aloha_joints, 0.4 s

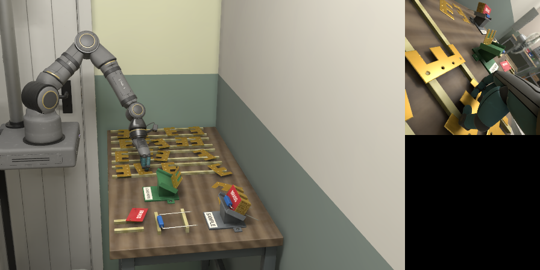R joints -44 47 -48 121 -9 23 95, 421 -101 857, -3 1 -100, 17 -98 -2, 10, tips 14 22 91, 15 54 92, 5 36 62. Torso joints 591. Base. Camera 321 -1751 1626, 17 92 -36, 98 -17 3
[-0.776, 0.812, -0.840, 2.118, -0.150, 0.401, 1.651, 0.13, 0.014, 0.022, 0.091, 0.015, 0.054, 0.092, 0.005, 0.036, 0.062, 0.591, 0.000, 0.000, 0.000]

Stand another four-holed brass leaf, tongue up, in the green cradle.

[-0.783, 0.804, -0.846, 2.122, -0.152, 0.407, 1.650, 0.00, 0.015, 0.026, 0.089, 0.016, 0.049, 0.090, 0.005, 0.036, 0.059, 0.591, 0.000, 0.000, 0.000]
